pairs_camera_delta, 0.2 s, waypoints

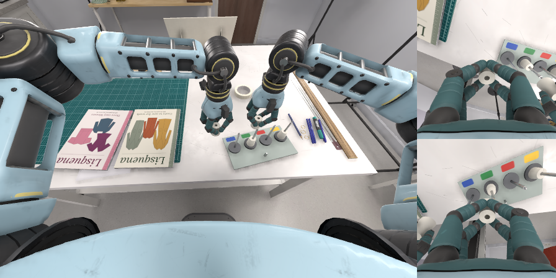R 172 -68 486, 0 54 84, 100 8 -5, 0, tips 19 -6 130, 19 8 131, -19 10 130, -19 -7 130. L 25 -42 470, 1 54 84, 88 -41 25, 0, tips 19 7 131, 19 -7 131, -19 -9 130, -19 10 131. Base. Head 0 57. Camera 559, 0 -54 -84

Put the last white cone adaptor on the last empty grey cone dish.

R: position x=+0 y=+0 z=+0 grip=+1 thumb thumb_x=+0 thumb_y=+4 thumb_z=-1 index index_x=+0 index_y=-7 index_z=-3 middle middle_x=+0 middle_y=-7 middle_z=-3 ring ring_x=+0 ring_y=+7 ring_z=-3 | L: position x=+0 y=+0 z=+0 thumb thumb_x=-1 thumb_y=-3 thumb_z=-1 index index_x=+0 index_y=+6 index_z=-3 middle middle_x=+0 middle_y=+4 middle_z=-2 ring ring_x=+0 ring_y=-6 ring_z=-2 | base forward=+6 left=-20 turn_left=+0.4
